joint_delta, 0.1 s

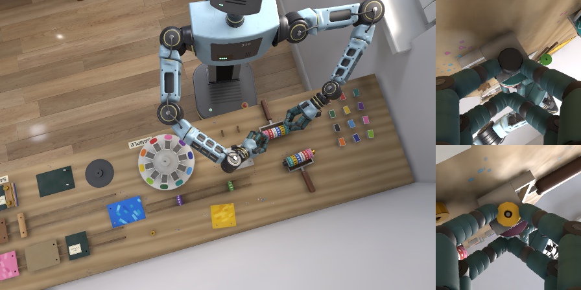R joints 79 16 -87 65 -40 72 41, 461 87 47, -44 74 -51, -85 -16 50, 18, tips 19 -17 131, 19 17 131, -19 6 127, -19 -7 128. L joints 38 100 -57 131 -38 25 -15, 417 211 51, 44 -74 -51, 85 16 50, 15, tips 19 18 130, 19 -14 130, -19 -5 127, -19 5 127. Torso joints 570. Base. Camera 603 -139 1164, -12 2 -99, 13 99 0

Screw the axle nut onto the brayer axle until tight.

R495464500427527555519485t500509497i500483493m500495498r500505498 L527510441518552445375485t500484494i498523489m500514492r500486492 B500500500
